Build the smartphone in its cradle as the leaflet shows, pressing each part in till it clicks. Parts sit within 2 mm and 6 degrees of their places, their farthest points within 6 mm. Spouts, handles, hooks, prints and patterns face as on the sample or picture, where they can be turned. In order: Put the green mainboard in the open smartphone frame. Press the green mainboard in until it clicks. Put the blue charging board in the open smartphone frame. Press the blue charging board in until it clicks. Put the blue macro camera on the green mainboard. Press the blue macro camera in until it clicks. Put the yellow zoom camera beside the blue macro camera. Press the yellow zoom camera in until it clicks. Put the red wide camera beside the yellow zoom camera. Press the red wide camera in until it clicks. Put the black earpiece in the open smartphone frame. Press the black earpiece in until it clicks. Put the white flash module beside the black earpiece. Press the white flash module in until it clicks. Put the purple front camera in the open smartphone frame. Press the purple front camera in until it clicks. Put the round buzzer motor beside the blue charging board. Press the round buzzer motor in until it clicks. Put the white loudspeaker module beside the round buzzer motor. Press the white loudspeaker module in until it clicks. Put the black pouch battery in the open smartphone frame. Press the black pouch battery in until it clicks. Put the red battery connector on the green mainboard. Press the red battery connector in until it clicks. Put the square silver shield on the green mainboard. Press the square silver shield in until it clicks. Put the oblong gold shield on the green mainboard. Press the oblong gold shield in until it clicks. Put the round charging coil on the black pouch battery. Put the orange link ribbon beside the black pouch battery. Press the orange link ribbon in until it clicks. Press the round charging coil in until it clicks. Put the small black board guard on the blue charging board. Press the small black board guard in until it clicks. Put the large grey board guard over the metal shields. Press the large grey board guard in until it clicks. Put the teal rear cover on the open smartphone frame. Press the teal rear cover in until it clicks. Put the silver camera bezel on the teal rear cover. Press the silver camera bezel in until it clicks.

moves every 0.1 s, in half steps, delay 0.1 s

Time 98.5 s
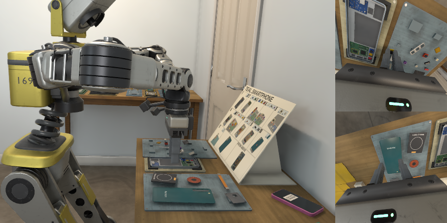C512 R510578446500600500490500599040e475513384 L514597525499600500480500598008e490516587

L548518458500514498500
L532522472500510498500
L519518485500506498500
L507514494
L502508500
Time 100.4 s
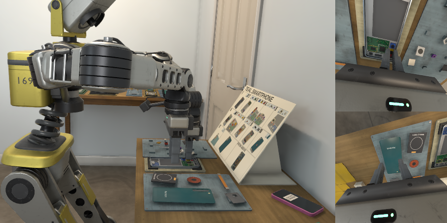C512 R510578446500600500490500599040e475513384 L526603514501600500492500600011e495521574

L502490500500500502500
L502488500
L500494500
L498500500500500500487
L500504500
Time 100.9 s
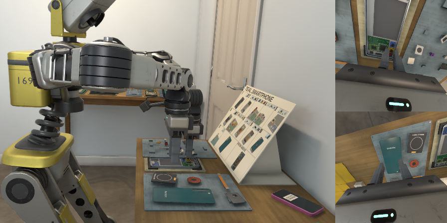C512 R510578446500600500490500599040e475513384 L526601514500600500492500600012e495521574

L500506500
L500510500
L500514500
L500520502e501506496
L499530502e501512496
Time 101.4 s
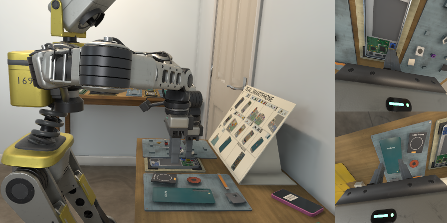C512 R510578446500600500490500599040e475513384 L526603514500600500492500600000e496521574

L499538504e500516498
L499542504
hold
hold
hold
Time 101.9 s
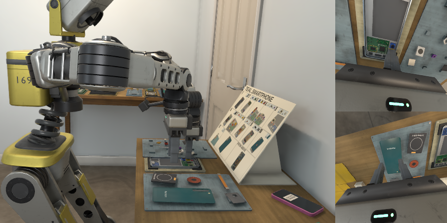C512 R509578446500600500490500599040e475512384 L526603514501600500492500600000e496521574

hold
L499520502
L499498502500500500500
L494484512
L489474523500500498518
L480472539
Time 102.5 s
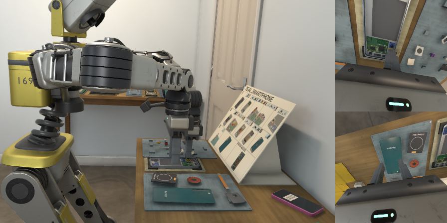C512 R510578446500600500490500599040e475513384 L525602515501600500492500600000e495520575

L472480558
L464486574500498502500
L456492586
L454496593
L453502591e440488576
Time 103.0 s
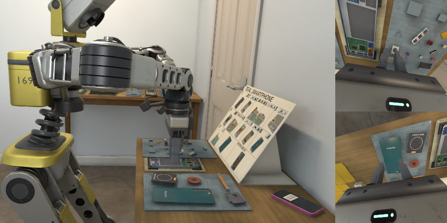C512 R510578446500600500490500599040e475512384 L517597532501600500491500600018e487515593

L457506582500498502500
L465510570
L474512555
L480514539
L489514523
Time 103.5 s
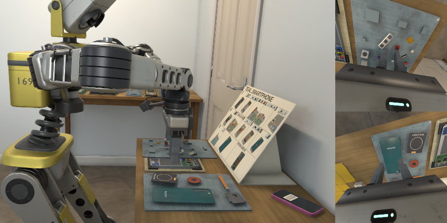C512 R510578446500600500490500599040e475513384 L506599554500600500490500600018e470515611

L494512512
hold
hold
hold
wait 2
L501508498
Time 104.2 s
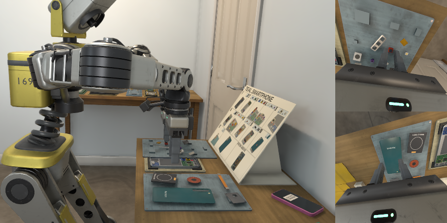C512 R510578446500600500490500599040e475513384 L505601556500600500490500600018e469516612

L501514498500502500500
L500514500
L500510500
hold
hold
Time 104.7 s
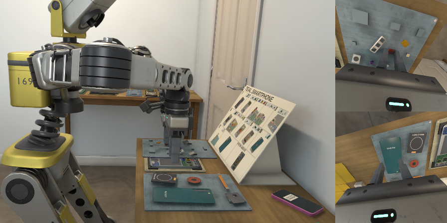C512 R510578446500600500490500599040e475513384 L505603556500600500491500600018e470517611

hold
L500500500500500500497
hold
L500500500500500500497
hold
L500500500500500500497
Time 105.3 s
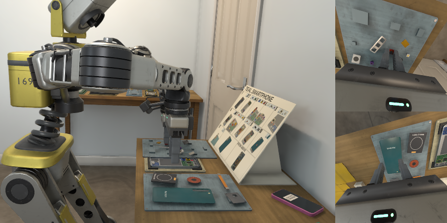C512 R510578446500600500490500599040e475513384 L505603556500600500491500600012e470517611

hold
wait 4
L503492497
L506482490
L514478474
L525478457
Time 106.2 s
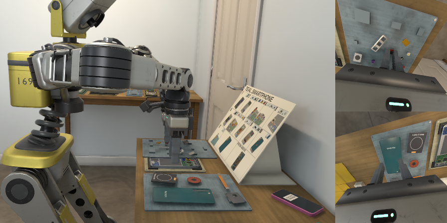C512 R510578446500600500490500599040e475513384 L506601555500600500491500600009e471517611

L537480440
L545486428e558488439
L546492424
L546496424
L545500422
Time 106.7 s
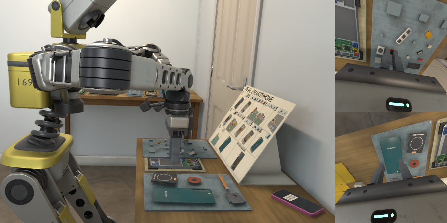C512 R510578446500600500490500599040e475513384 L516597539500600500491500600009e484514597

L546506424
L543510430
L535514440
L527516457
L518518471
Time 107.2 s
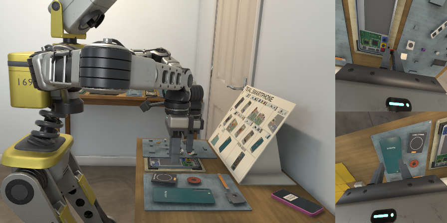C512 R510578446500600500490500599040e475513384 L527599519500600501491499600009e494518577

L510516483
L504512493
L502506500
hold
hold
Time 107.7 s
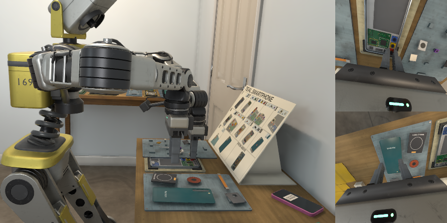C512 R510578446500600500490500599040e475513384 L530602514500600500491500600009e496521572

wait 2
L500502500500500498500
hold
L500504500
L500504500
hold
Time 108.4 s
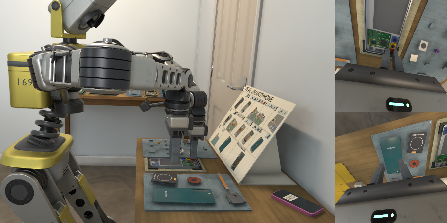C512 R510578446500600500490500599040e475513384 L530603514501600500491500600009e496522573

hold
L500500500500500500504
hold
hold
L500494500
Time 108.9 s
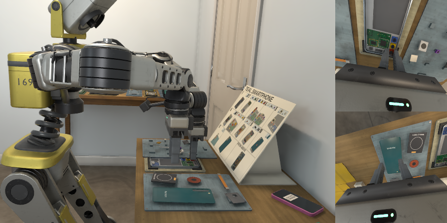C512 R510578446500600500490500599040e475513384 L530603514501600500491500600013e496522573

L500488500500500502500
L500490500
L500496500500500500487
L500502500
L500504500
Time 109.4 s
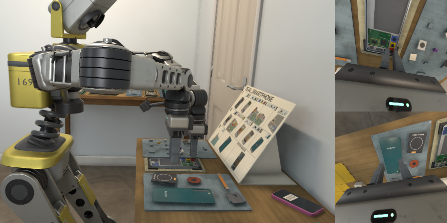C512 R510578446500600500490500599040e475513384 L530601514500600500491500600000e496521573

L500508500
L500512500
L500518502
L500526502
L499536504
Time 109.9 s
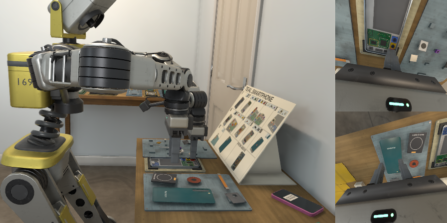C512 R509578446500600500490500599040e475513384 L530603514501600500491500600000e496522572

L499542504
L499544504
hold
hold
L500520502
L500498502500500500500
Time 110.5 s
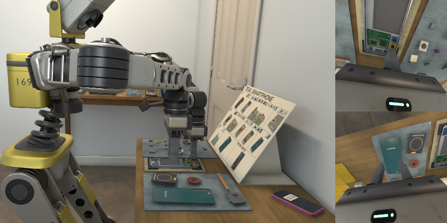C512 R509578446500600500490500599040e475513384 L530603514501600500491500600000e496522572

L496486511
L491476523500496498525e492476527
L484474539500488498500e485470541
L478480556500480500500
L470488573500472502500
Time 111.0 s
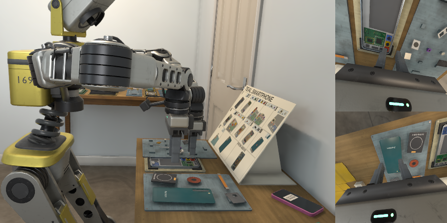C512 R510578446500600500490500599040e475513384 L527599521502600500485500599025e493517581

L466488584500466500500
L464494591500462500500
L466500590499460502500
L465506588499460502500
L465508588500462502500
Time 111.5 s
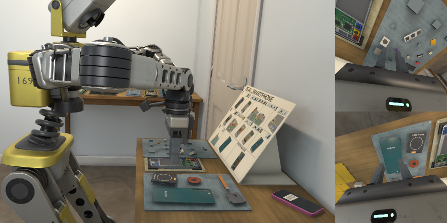C512 R510578446500600500490500599040e475513384 L519597542501600499456501590025e482515599

L467512580502462501500e448500549
L473518568500464502500e455502537
L481522552500470500500
L486522536500476500500
L492518518500486502500
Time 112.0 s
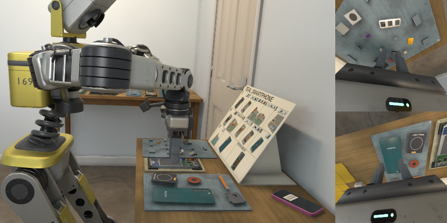C512 R510578446500600500490500599040e475513384 L512601562500600500428501569025e468516612

L497512507502494501500
L500508500
L500504500500500500500
L500500500
hold
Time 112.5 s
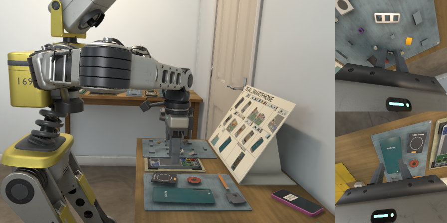C512 R510578446500600500490500599040e475513384 L511604565500600500423500564025e467517613

hold
L500506500
L500512500
L500512500
L502508500
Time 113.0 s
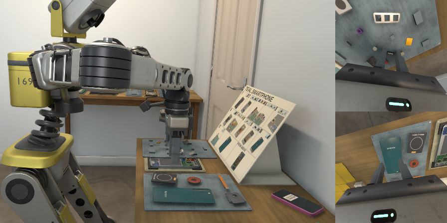C512 R510578446500600500490500599040e475513384 L511605565500600500423500564025e468518613

L500506500
hold
L500500500
hold
L500500500500500500497
L500500500500500500496
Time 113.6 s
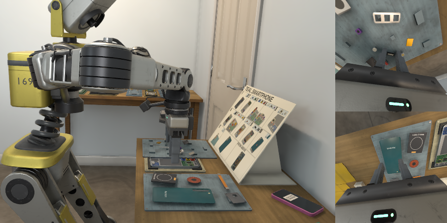C512 R510578446500600500490500599040e475513384 L511606565500600500423500564025e468518613

hold
L500500500500500500497
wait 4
L501490496500502500500
L504480491
L510472473500508500500
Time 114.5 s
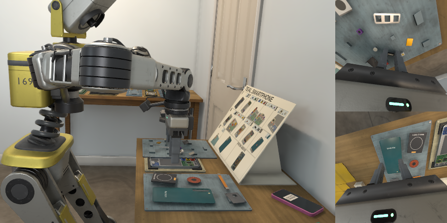C512 R510578446500600500490500599040e475513384 L511604564500600500424500565019e468518613

L517470451500516500500
L525472431500524500500
L530478417500530500500
L531486411500534500500e563490434
L530492409500534500500
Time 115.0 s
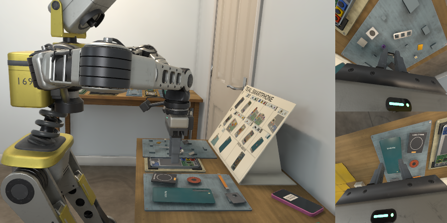C512 R510578446500600500490500599040e475513384 L517597545500600500441500581019e481515600

L532494408500532498500
L532498408500532500500
L532502408500532500500
L531508411498532500500
L528512419498532499500
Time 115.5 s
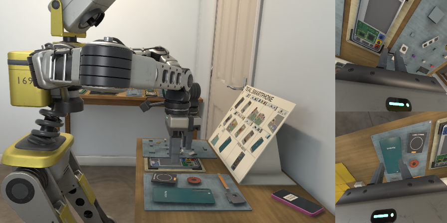C512 R510578446500600500490500599040e475513384 L525597522500600500466499594019e492516583

L525516431500532498500
L518516446500526500500
L514518462500520500500
L508516480500512498500
L503512493
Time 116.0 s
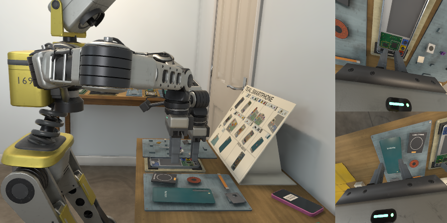C512 R510578446500600500490500599040e475513384 L530602506500600500490500600019e497522566

hold
L502502500500500500500
hold
hold
hold
L500504500499500504500
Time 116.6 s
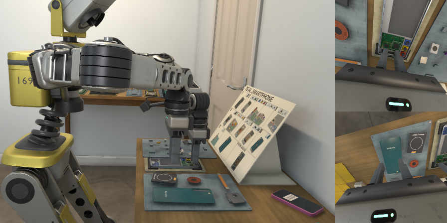C512 R510578446500600500490500599040e475513384 L531603506500600500491500600019e498523565

L502506500500500508500
L500506498
L500506500
hold
hold
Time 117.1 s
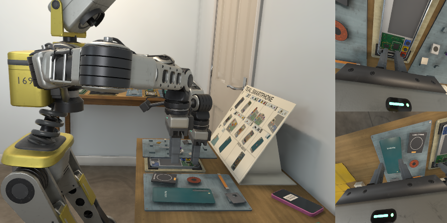C512 R510578446500600500490500599040e475513384 L531604506496600500491500600019e498525564

hold
L500500500500500500504
hold
L500496500500500498500
L500488500499500494500
L500488500501500494500
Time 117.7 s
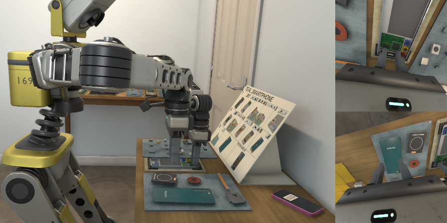C512 R510578446500600500490500599040e475513384 L531604506497600500491500600023e498524564

L502494501
L502500500500500500477
L502504500
L500508500
L498510500
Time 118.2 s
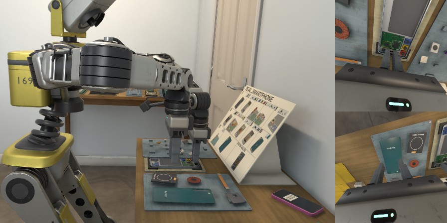C512 R510578446500600500490500599040e475513384 L531603506500600500491500600000e498523565

L498514500
L500522500
L500530502
L499540504
L499544504
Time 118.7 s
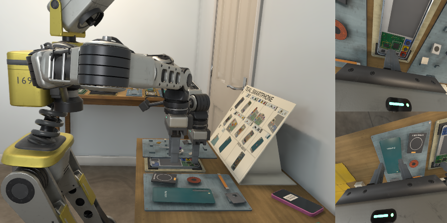C512 R509578446500600500490500599040e475512384 L531604506500600500491500600000e498524564

L499544504e502516489
hold
hold
hold
L499520502500500500500
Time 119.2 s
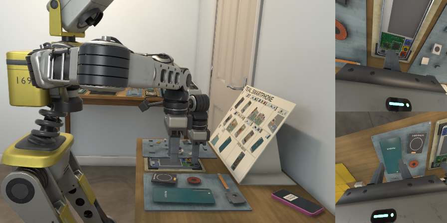C512 R509578446500600500490500599040e475513384 L531604506501600500491500600000e498523564

L499498502
L494484512
L489474523500500500517
L482472539
L476480557
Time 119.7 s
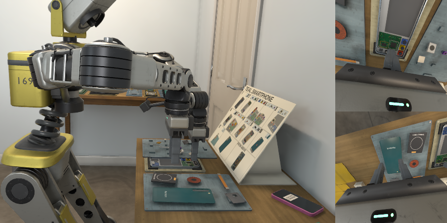C512 R510578446500600500490500599040e475513384 L530601508501600500491500600013e497521568

L468484575
L461488587
L458490592
L458496592
L458498594
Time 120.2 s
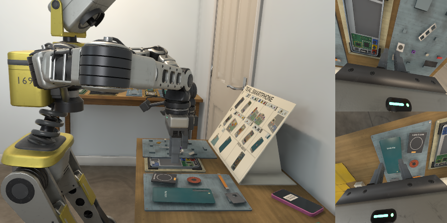C512 R510578446500600500490500599040e475513384 L520597532501600499491501600017e486515594

L458502594e439488574
L460504592500500502500
L459506590
L462510583
L468514573
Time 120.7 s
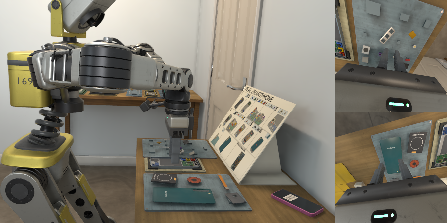C512 R510578446500600500490500599040e475513384 L510597555501600499491501600017e471514610

L476514555
L482514539502498501500
L491514523
L496512511
L499506504
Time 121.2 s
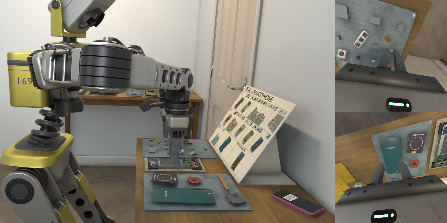C512 R510578446500600500490500599040e475513384 L504601568500600500490500600017e460517618

hold
L500500500
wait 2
L500506500
L501512498498502500500
L501514498
L500510500500500500500
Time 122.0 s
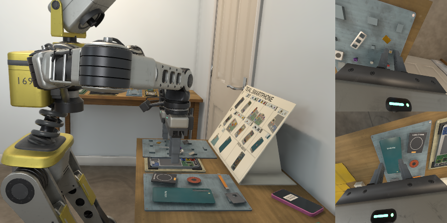C512 R510578446500600500490500599040e475513384 L504603569500600500491500600017e460518618

hold
L500502500
hold
hold
L500500500500500500497
L500500500500500500496
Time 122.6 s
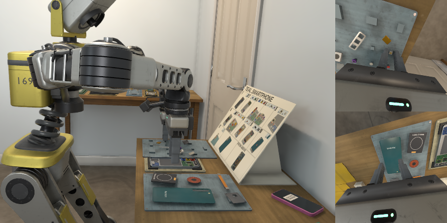C512 R510578446500600500490500599040e475513384 L504604569500600500491500600017e461518617

hold
L500500498500500500497
hold
L500500500500500500497
hold
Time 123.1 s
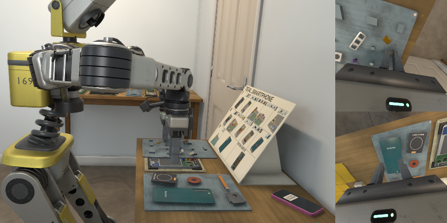C512 R510578446500600500490500599040e475513384 L504604569500600500491500600008e461518617

hold
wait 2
L501492496500498500500
L506482488500494500500
L516476470500482500500
L527476449500468500500e543484474
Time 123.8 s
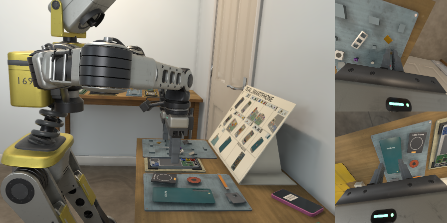C512 R510578446500600500490500599040e475513384 L504602568500600500489500599008e461517617

L535478430500452500500e562484457
L540482417500440500500
L543488412500436500500
L545494410500434500500
L545498410500434500500
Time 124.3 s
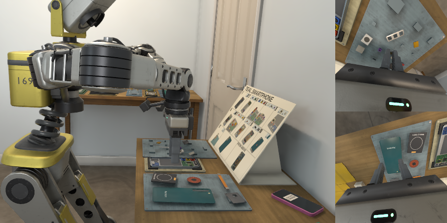C512 R510578446500600500490500599040e475513384 L514597548500600500445500584008e478515604

L543500412500434498500
L543502412500434498500e549504421
L543508412498434500500e546508413
L541510419498434499500
L533514431500436498500
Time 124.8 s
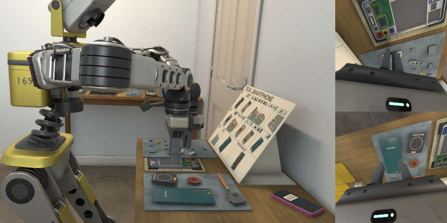C512 R510578446500600500490500599040e475513384 L526598521499600500405499530008e494518578

L525514449500448498500
L519518465500460500500
L512516481500476500500
L504512491500490498500
hold
